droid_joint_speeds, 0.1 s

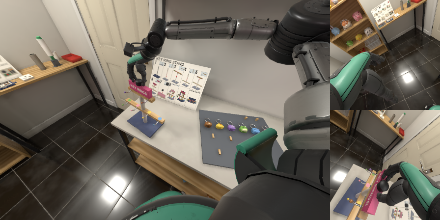R joints 120 47 -113 101 89 -49 30, 548 -119 1111, 2 1 -100, 89 46 2, 41, tips 15 18 124, 24 75 125, 7 74 125, -10 40 66, -21 39 59. L joints 82 132 -40 126 108 -82 41, 252 463 1276, 11 -17 -98, -82 -57 1, 96, tips 15 12 123, 21 -106 124, 4 -106 125, -13 -107 122, -28 -104 102. Torso joints 320. Base. Head -25 43. Camera 98 -35 1378, 63 -31 -71, -42 -91 2

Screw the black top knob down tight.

[-0.90, 0.01, 1.04, -0.71, 1.20, -0.54, -2.80, 0.57, 0.000, 0.000, 0.000, 0.000, 0.000, 0.000, 0.000, 0.000, 0.000, 0.000, 0.000, 0.000, 0.000, 0.000, 0.000, 0.00, -0.01, 0.02, -0.01, 0.00, -0.01, 0.00, 0.00, 0.000, 0.000, 0.000, 0.000, 0.000, 0.000, 0.000, 0.000, 0.000, 0.000, 0.000, 0.000, 0.000, 0.000, 0.000, -0.004, 0.000, 0.000, 0.00, 0.00, 0.00]
